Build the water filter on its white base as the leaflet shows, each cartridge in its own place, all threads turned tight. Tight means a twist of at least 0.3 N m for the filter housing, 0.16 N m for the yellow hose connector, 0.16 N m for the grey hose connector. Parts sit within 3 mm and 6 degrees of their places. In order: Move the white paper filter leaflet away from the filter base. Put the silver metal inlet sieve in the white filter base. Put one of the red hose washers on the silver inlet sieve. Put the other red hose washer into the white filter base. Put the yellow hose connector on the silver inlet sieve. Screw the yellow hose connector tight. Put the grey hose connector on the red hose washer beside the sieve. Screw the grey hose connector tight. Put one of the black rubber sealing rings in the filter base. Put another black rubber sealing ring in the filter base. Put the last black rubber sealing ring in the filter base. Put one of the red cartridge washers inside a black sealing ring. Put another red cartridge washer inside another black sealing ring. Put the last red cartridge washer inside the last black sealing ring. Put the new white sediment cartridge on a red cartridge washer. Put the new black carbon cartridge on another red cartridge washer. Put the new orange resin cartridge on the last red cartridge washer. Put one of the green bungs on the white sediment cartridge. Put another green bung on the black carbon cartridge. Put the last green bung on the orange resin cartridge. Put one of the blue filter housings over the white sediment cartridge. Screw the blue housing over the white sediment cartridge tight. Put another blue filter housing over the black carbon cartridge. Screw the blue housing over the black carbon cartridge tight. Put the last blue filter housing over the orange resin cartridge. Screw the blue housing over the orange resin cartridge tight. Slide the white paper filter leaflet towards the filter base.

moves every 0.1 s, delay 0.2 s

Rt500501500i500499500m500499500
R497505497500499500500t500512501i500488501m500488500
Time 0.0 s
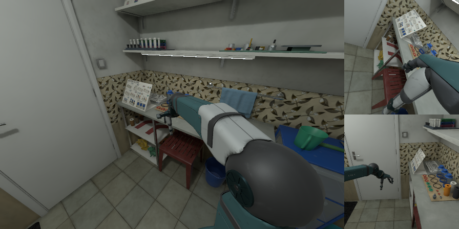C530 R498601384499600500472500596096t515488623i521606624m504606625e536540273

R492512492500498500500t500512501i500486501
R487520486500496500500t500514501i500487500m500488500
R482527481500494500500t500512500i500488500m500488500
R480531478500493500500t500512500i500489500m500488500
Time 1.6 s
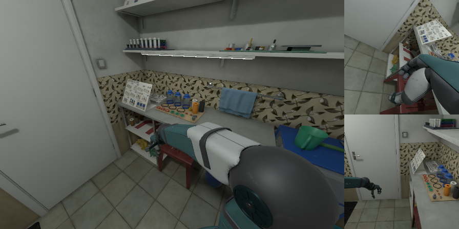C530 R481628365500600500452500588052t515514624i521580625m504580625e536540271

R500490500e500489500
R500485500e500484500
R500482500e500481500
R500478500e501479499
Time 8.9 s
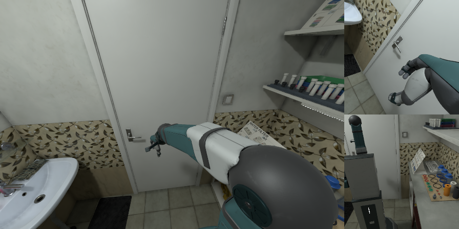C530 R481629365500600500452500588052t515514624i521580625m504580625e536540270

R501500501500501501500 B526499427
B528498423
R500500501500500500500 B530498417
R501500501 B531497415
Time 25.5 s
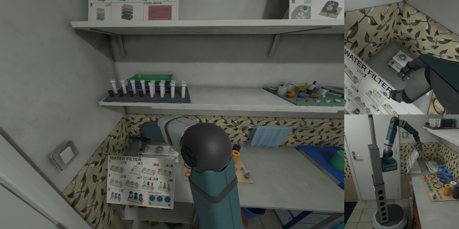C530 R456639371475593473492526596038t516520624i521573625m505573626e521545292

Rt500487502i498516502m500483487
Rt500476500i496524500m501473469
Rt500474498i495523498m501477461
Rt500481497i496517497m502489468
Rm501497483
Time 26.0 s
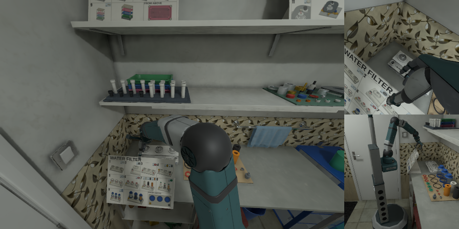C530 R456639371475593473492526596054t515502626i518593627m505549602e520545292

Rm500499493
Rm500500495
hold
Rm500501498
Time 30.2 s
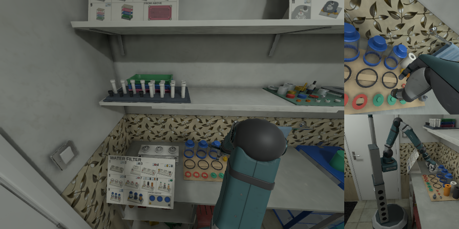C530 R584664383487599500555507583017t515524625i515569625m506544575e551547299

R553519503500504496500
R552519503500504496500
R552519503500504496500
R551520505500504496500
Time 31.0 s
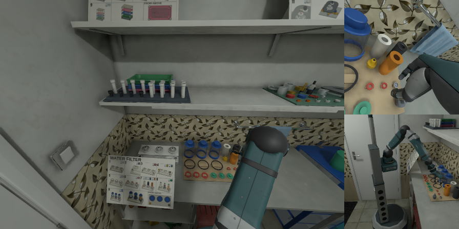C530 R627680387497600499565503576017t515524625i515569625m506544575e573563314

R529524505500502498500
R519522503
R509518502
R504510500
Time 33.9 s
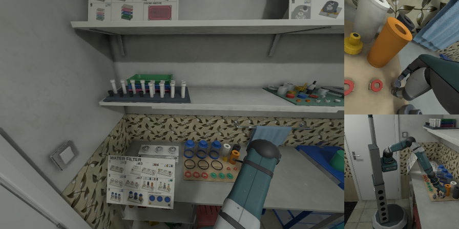C530 R642706391500600500567500575011t515528625i515566626m506544575e588586325

Rt501507498i501493498m500500497
hold
Rt500507498i501492498m500500497
Rm500500497
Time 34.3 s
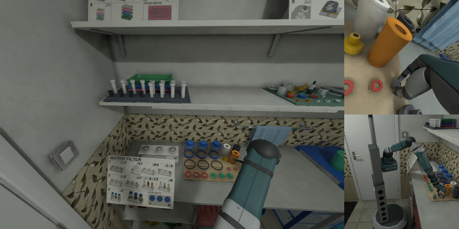C530 R642706391500600500567500575009t515530625i515565626m506544574e588586325

Rm500500497
Rm500500497
R500499500
R499491500m500500497
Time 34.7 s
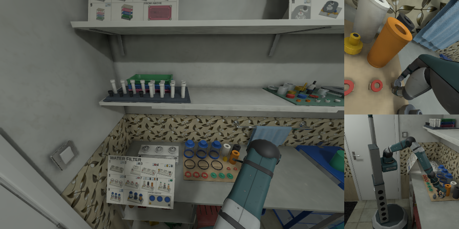C530 R642706391500600500567500575009t515530624i515564625m507544570e588586325

R497483500500499500500
R490480499m500500497
R481481497500498500500t500502500m500501498
R469483496500496499500t500499502i500501502m499500509
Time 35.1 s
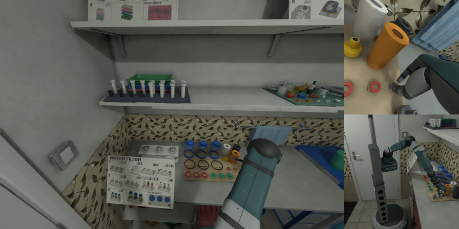C530 R641702391500600500566500575000t515535623i516558624m507544566e586583324

R475491498500496500500t500500502
R490498500t500502501i500499501
Rt500505500i500495500m500500502
Rt500506500i501495500
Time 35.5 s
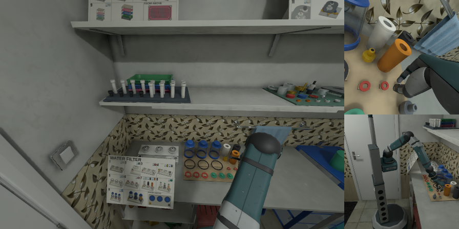C530 R632696390501600500563499578000t515536624i516558626m506543572e581575322

R499499500500500500500t500505500i501494500
Rt500503499i501496499
Rt500507497i501492497m500500497
Rt500505498i500495498
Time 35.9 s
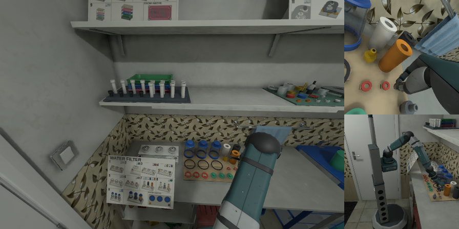C530 R631696390500600500563500578000t515541625i517554626m506544574e581575322

R505499500500501500500t500502499i500498499
R513498501500502500500t500493500i499507500m500500501
R518497502500502500500t500485500i499515500m500500502
R519497502500503500500t500484500i499516500m500500502
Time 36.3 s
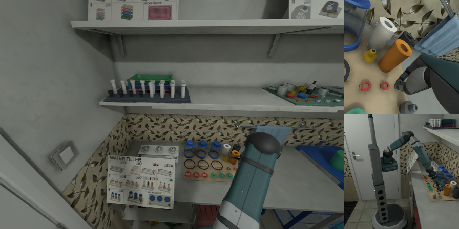C530 R632696390500600500563500578000t515541624i516553625m506544571e581575322

R517497501m500500502
R513498501500502500500t500495500m500500501
R508499500
hold
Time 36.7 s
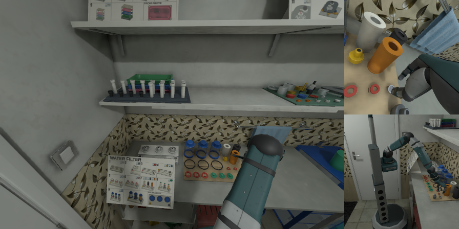C530 R639694391500600500566500575015t515526624i516568625m506544574e584578321

hold
hold
R499511498
R499522497
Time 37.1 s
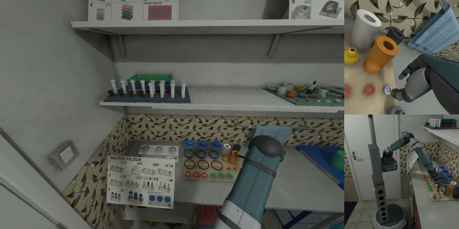C530 R641694391500600500567500575017t515524624i515569625m506544574e585578321

R499525498
R499522499
R499517499
R500511500
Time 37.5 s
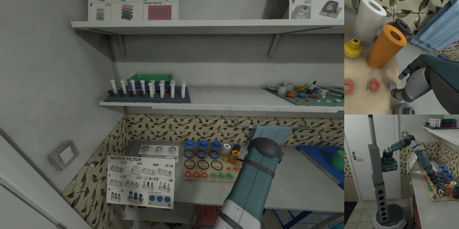C530 R641703390500600500567500575017t515524624i515569625m506544574e586582323

hold
R500501500
Rt500505500i500496500
hold
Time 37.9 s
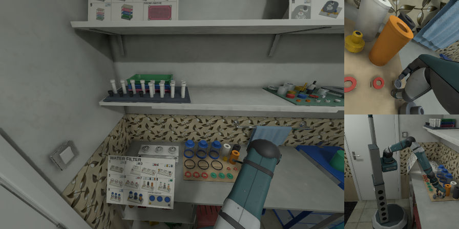C530 R641707390500600500567500575017t515524624i515569625m506544574e588586325

Rt500505500i500496500
Rt500504500i500501500
Rt500504500
Rt500504500
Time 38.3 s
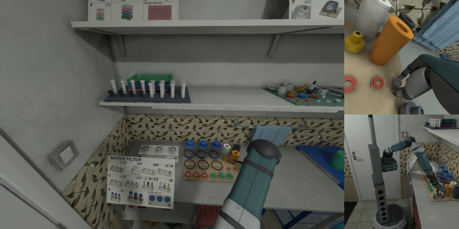C530 R641707390500600500567500575011t515529624i516567626m506544574e588586325

Rt500504500
Rt500500499i500498500
Rt500503499i500493499m500500498
Rt500504498i500492498m500500497
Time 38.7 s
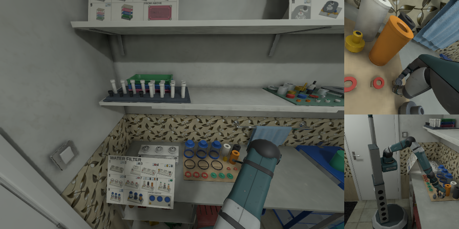C530 R641707390500600500567500575009t515533625i516569626m506544574e588586325

Rt500506498m500500497
Rm500500497
Rt500506499m500500497
Ri501494499m500500497
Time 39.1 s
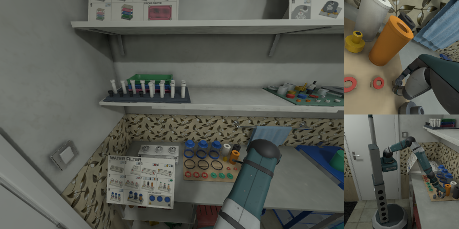C530 R641707390500600500567500575008t515533624i515567625m506544571e588586325

Rm500500497
R500499500
R500491500m500500497
R498483500
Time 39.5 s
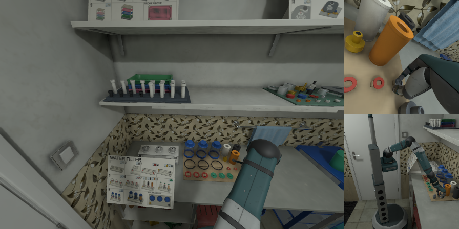C530 R641707390500600500567500575008t515533624i515567625m506544567e588586325

R490479499500499500500
R480481499500497500500
R468484499500495500500
R457487499500494500500
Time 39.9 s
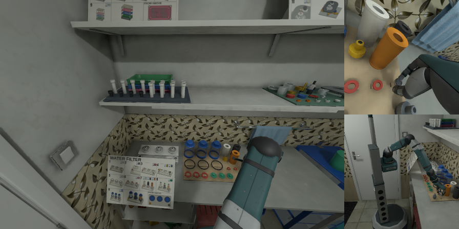C530 R638700390500600500566500575008t515533624i515567625m506544565e585581323

R449490500500492500500
R447492502500492500500
R447493504500491501500
R446494506499491501500
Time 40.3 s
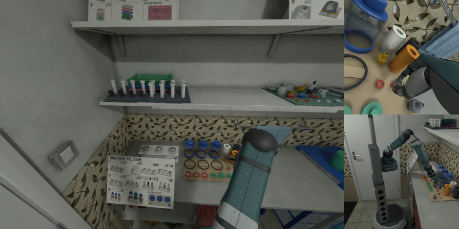C530 R619695390501600501558499582008t515533624i515567625m506544565e577572322

R446495508499490501500
R446495509500489500500
R445495509500489500500
R445496509500489501500
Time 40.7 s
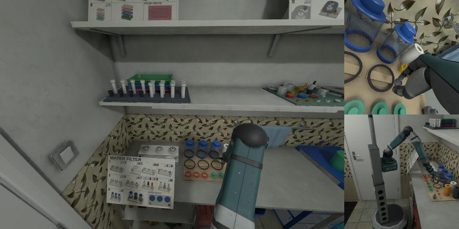C530 R597692392500600500545500589008t515533624i515567625m506544565e566566322

R446496510500489501500
R446496510500489501500
R445496510500489501500
R445496509500488501500
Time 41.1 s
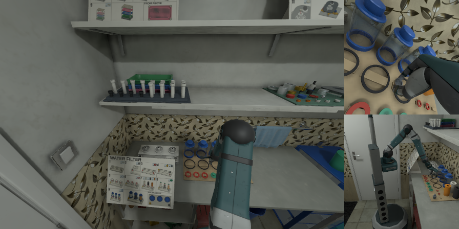C530 R574690395501600500530500595008t515533624i515567625m506544565e556562323

R445497509500488500500
R445497509500489501500
R445496509500489501500
R445496508500488500500
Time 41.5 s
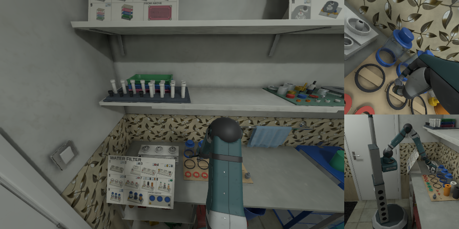C530 R554689399501600500515500599008t515533624i515567625m506544565e546561324

R445497508500489500500
R445497508500489501500
R445497508499489501500
R445496508500489500500
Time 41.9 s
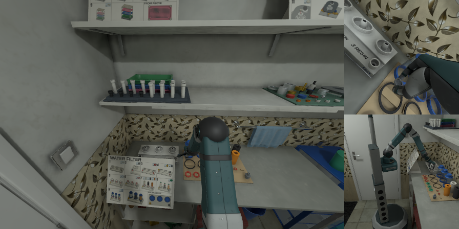C530 R528687403500600500495500600008t515533624i515567625m506544565e536561325

R445496507500490501500
R445497507500490501500
R445497507500490500500
R445497507500490500500
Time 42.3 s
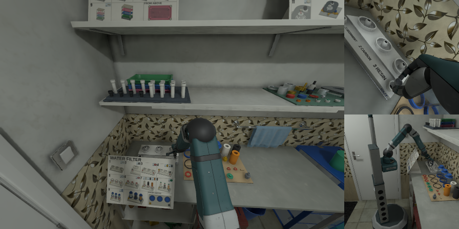C530 R505685406500600499480501598008t515533624i515567625m506544565e527563325

R445497506501491501500
R446498506501491501500
R446498506500491501500
R446498506500492501500
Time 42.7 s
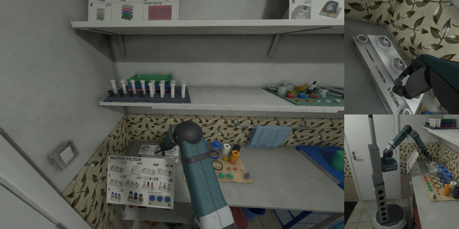C530 R482684409500600500466500594008t515533624i515567625m506544565e517567327

R446499505500492501500
R446499505500492500500
R447500505501492500500
R450503505501493501500
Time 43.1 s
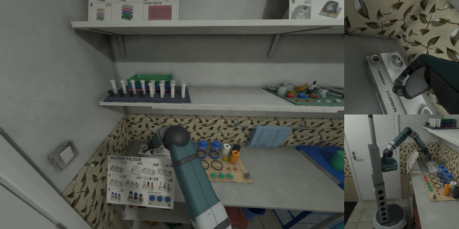C530 R459684412501600499454501589008t515533624i515567625m506544565e507573328

R458507504500495501500
R467510503500496501500
R479512502
R489513501501499501500
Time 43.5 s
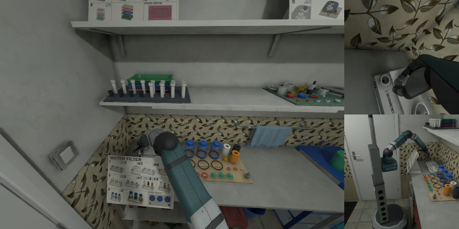C530 R439686414501600499446501584008t515533624i515567625m506544565e498582330

R495508500
hold
hold
hold
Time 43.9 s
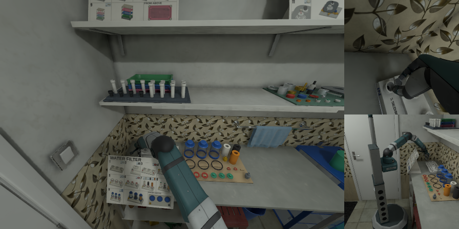C530 R435690414500600500444500583008t515533624i515567625m506544565e495588332

R500507500
R499514501
R499515501
R500512500
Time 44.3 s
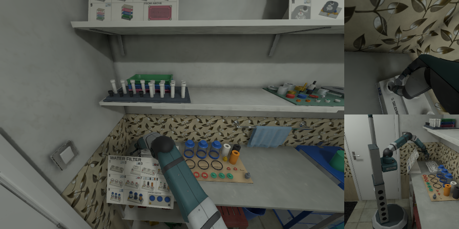C530 R435692414500600500444500583008t515533624i515567625m506544565e494588332

R501509500
R501507500t500504499i501495499m500501500
R500503500t500501500i500498500m500501500
Rt500499500i500501500m500499500
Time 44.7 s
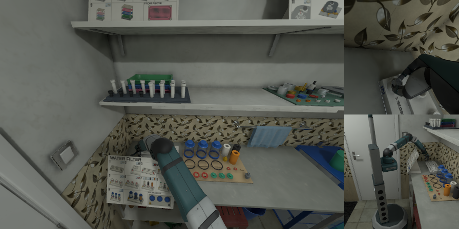C530 R435697415500600500444500583008t515533624i515567625m506544565e494592334

Rt500497500i500503500m500499500
Rt500496500i500504500
Rt500497500
Rt500495500i500499500m500500504
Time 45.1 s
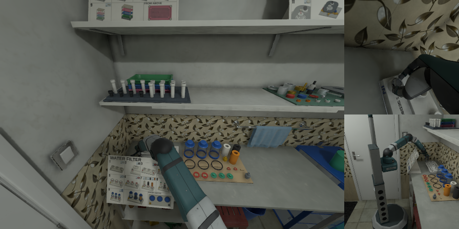C530 R435697415500600500444500583010t515531624i515569625m506544565e493593334

Rm500500506
Rm500500506
Rm500500505
Rm500500502
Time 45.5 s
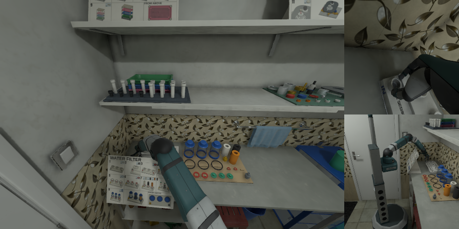C530 R435697415500600500444500583016t515525624i515570626m506543569e493593334

Rm500500502
hold
R500498500
R501490500m500501501
R504481499
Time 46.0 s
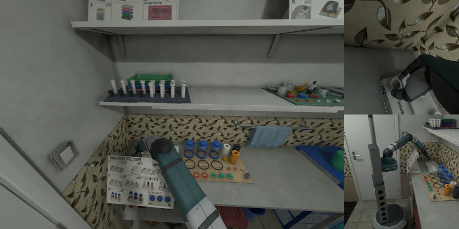C530 R435697415500600500444500583016t515525624i515569626m506543573e493593334

R514479498500501500500
R524481497499503500500
R537486496499505500500
R548491495500506500500
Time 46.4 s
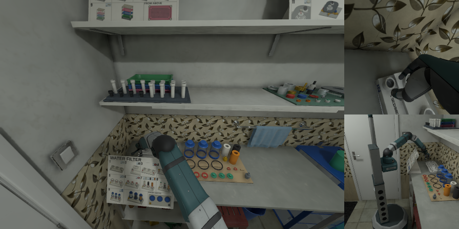C530 R439690414500600501446499584017t515525624i515569626m506544574e496587332

R553495494500507500500
R555497493499508500500
R556497494499508499500
R556498494499508499500
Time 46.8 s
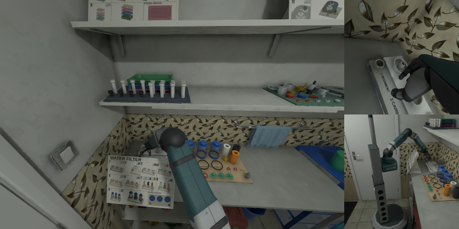C530 R459686411499600501454499589017t515525624i515569626m506544574e504576330

R556498494500509500500
R556499494500509500500
R557499494499509499500
R557499494499510499500
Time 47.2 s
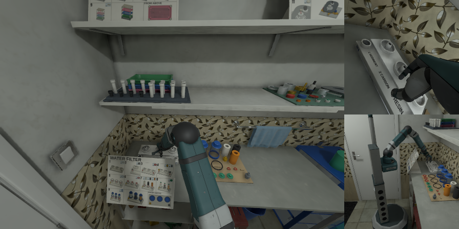C530 R480685409499600501465499594017t515525624i515569626m506544574e515568327

R557500494500511500500
R557500494500511500500
R557500494500511499500
R557500494500511499500
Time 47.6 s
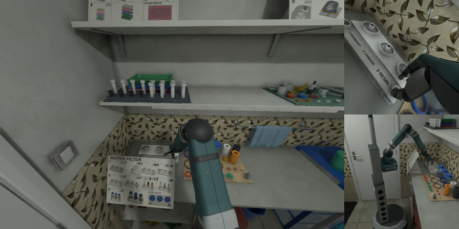C530 R506685406499600500482499598017t515525624i515569626m506544574e525563325

R557500494499511499500
R557500494499511499500
R557500494500512500500
R558500493500512500500
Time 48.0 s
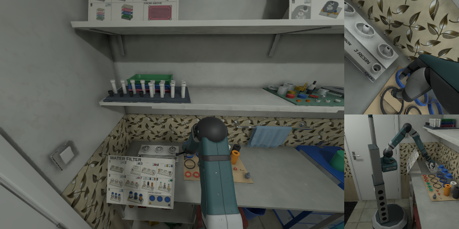C530 R530685403500600500498500600017t515525624i515569626m506544574e535561324

R558500493500512499500
R557500493500511499500
R557501493500512499500
R558501493500512500500
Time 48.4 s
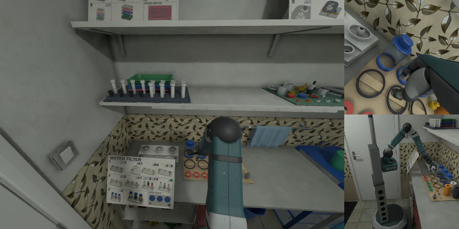C530 R554685400500600500516500599017t515525624i515569626m506544574e545560322

R558501493500512500500
R557502493500511499500
R557502492500511499500
R558503492500511499500
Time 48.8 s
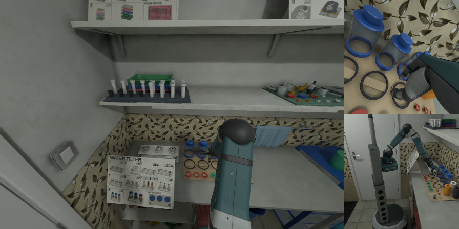C530 R578686397499600500534500594017t515525624i515569626m506544574e554561321

R556504492500510500500
R553506492500510500500
R546509493500508499500
R537512494500506499500
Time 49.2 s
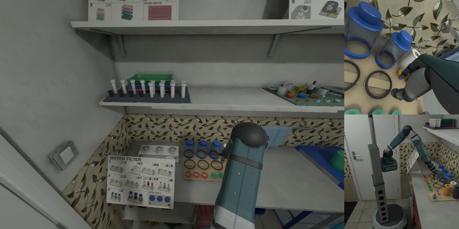C530 R601687395499600500548500588017t515525624i515569626m506544574e565564321

R524514496500504499500
R513514498
R505510499
hold
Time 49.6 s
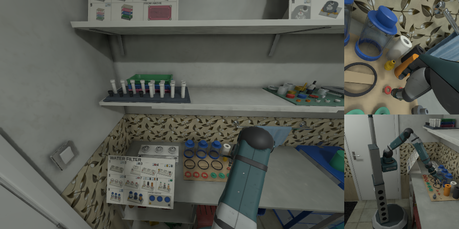C530 R615693393500600500555500583017t515525624i515569626m506544574e572569322

hold
hold
R500511499
R500522499
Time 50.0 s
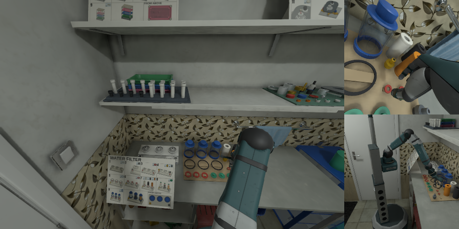C530 R616694393500600500555500583017t515525624i515569626m506544574e574571323

R500525500
R500522500
R500516499
R500510500
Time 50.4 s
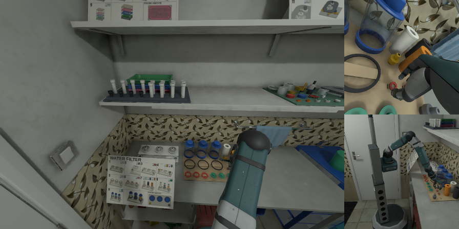C530 R616703393500600500555500583017t515525624i515569626m506544574e576576326

R500505500
hold
hold
Rt500505500i500495500
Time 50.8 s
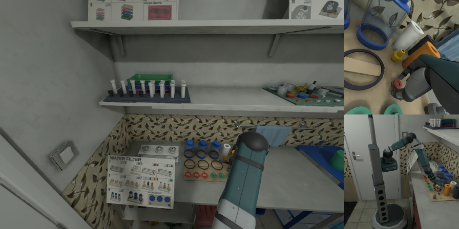C530 R616707393500600500555500583017t515525624i515569626m506544574e577579328

hold
Rt500505500i500494500
Rt500504500i500494500
Rt500501499i500497499
Rt501505498i501494498m500500498
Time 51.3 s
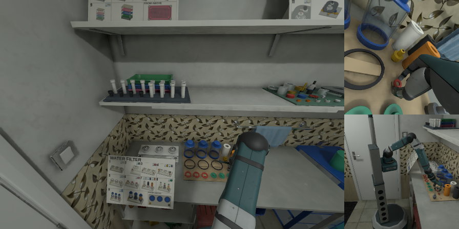C530 R616707393500600500555500583011t515529624i515565626m506544574e577579328

Rt501507498m500500497
Ri501494498m500500497
Rm500500497
Rm500500497
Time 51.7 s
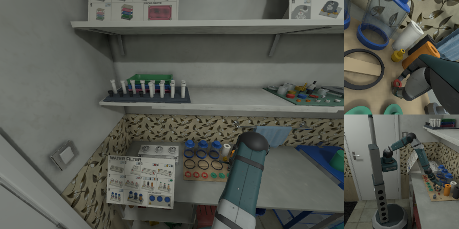C530 R616707393500600500555500583009t515529624i516563625m507544572e577579328

Rm500500497
R500499500
R499491500m500500497
R498483500
